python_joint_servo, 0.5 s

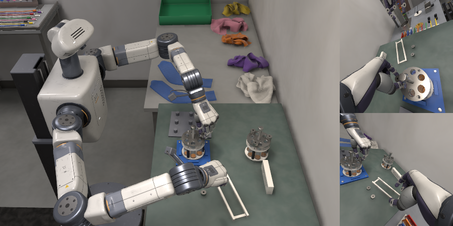R joints 80 74 -63 87 116 -68 -19, 559 -375 183, 0 31 -95, 82 55 18, 23, tips 15 20 124, 15 73 125, 7 44 74, -10 40 66, -22 39 59. L joints 95 17 -88 91 83 -59 21, 549 -95 117, 0 0 -100, -55 83 0, 7, tips 16 -31 124, 16 -62 125, 7 -45 65, -10 -42 58, -22 -41 52. Torso joints 617. Camera 495 -1081 1069, -6 76 -65, 100 4 -4
right.servo_j([1.404, 1.294, -1.093, 1.525, 2.023, -1.190, -0.332])
right.gripper.move(0.023)
right.move_thumb(0.015, 0.020, 0.124)
right.move_index(0.015, 0.073, 0.125)
right.move_middle(0.007, 0.044, 0.074)
right.move_ring(-0.010, 0.040, 0.066)
right.move_little(-0.022, 0.039, 0.059)
left.servo_j([1.665, 0.290, -1.531, 1.588, 1.440, -1.023, 0.372])
left.gripper.move(0.007)
left.move_thumb(0.016, -0.031, 0.124)
left.move_index(0.016, -0.062, 0.125)
left.move_middle(0.007, -0.045, 0.065)
left.move_ring(-0.010, -0.042, 0.058)
left.move_little(-0.022, -0.041, 0.052)
torso.move(0.617)

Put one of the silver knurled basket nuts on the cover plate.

right.gripper.move(0.024)
right.move_index(0.015, 0.073, 0.126)
right.move_ring(-0.010, 0.041, 0.066)
left.servo_j([1.656, 0.291, -1.531, 1.584, 1.439, -1.018, 0.358])
left.gripper.move(0.000)
left.move_thumb(0.015, -0.037, 0.122)
left.move_index(0.017, -0.056, 0.124)
left.move_little(-0.021, -0.041, 0.052)
